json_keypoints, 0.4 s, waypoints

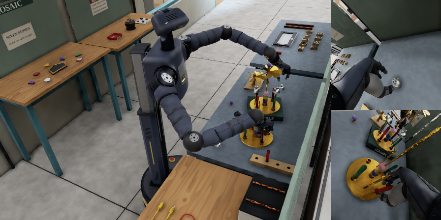R 560 -169 67, 9 -1 -100, 35 94 2, 23, tips 15 28 124, 23 66 125, 6 66 125, -10 40 60, -22 40 55. L 676 401 81, 0 0 -100, -87 -49 0, 23, tips 15 -21 125, 15 -73 126, 7 -44 74, -10 -41 66, -21 -40 59. Base. Camera 503 -1385 1103, -28 76 -58, 96 27 -11
{"right": {"points": [548.5, -167.5, 186.8, 552.4, -188.8, 66.8, 567.2, -148.6, 67.8], "thumb": [14.8, 28.0, 123.9], "index": [23.4, 65.9, 125.0], "middle": [5.9, 65.9, 124.7], "ring": [-10.2, 40.2, 60.5], "little": [-22.1, 40.2, 54.6]}, "left": {"points": [675.9, 401.7, 200.5, 657.4, 390.8, 80.5, 694.9, 411.7, 80.5], "thumb": [15.5, -20.6, 124.7], "index": [15.4, -73.3, 125.9], "middle": [6.6, -43.7, 73.7], "ring": [-9.7, -40.6, 66.4], "little": [-21.0, -39.5, 59.1]}, "base": [0.0, 0.0, 0.000]}

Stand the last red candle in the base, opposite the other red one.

{"right": {"points": [550.8, -175.9, 236.7, 554.6, -198.8, 117.0, 570.5, -157.8, 117.7], "thumb": [14.9, 26.9, 123.9], "index": [23.4, 65.4, 125.0], "middle": [5.9, 66.3, 124.7], "ring": [-10.2, 40.2, 64.1], "little": [-21.1, 39.6, 58.0]}, "left": {"points": [676.1, 402.2, 199.9, 658.3, 390.0, 79.9, 695.9, 411.2, 79.9], "thumb": [15.6, -21.3, 124.7], "middle": [6.6, -44.1, 73.0], "ring": [-9.7, -40.7, 65.0], "little": [-20.8, -39.5, 59.1]}, "base": [0.1, 0.0, -0.001]}
